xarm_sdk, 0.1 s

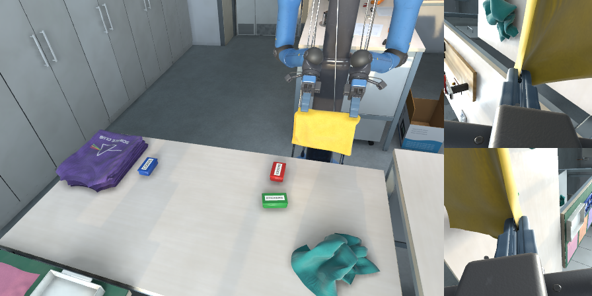R 459 -90 1089, 77 0 -64, 64 0 77, 4. L 459 88 1087, 77 0 -64, -64 0 -77, 2. Base. Camera 1473 -28 1713, -72 -30 -63, -33 94 -8
right.set_servo_cartesian([458.8, -89.5, 1088.8, 129.9, 0.2, 89.9])
right.set_gripper_position(36)
left.set_servo_cartesian([458.5, 88.0, 1087.3, -129.9, 0.0, -90.0])
left.set_gripper_position(22)
base.move(0.0, 0.0, 0.0)

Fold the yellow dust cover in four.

right.set_servo_cartesian([458.7, -89.5, 1088.9, 129.9, 0.3, 90.0])
right.set_gripper_position(0)
left.set_servo_cartesian([458.4, 88.2, 1087.4, -129.9, 0.0, -89.9])
left.set_gripper_position(45)
base.move(-0.2, 0.1, 0.0)
